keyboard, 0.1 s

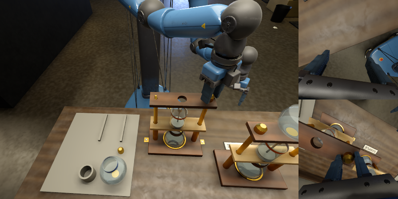R 183 353 337, 0 100 0, 84 0 54, 33. L 380 569 525, 1 100 -9, -80 6 60, 94. Base. Camera 648, -2 74 68, 100 2 0

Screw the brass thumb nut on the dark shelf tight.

R> q12
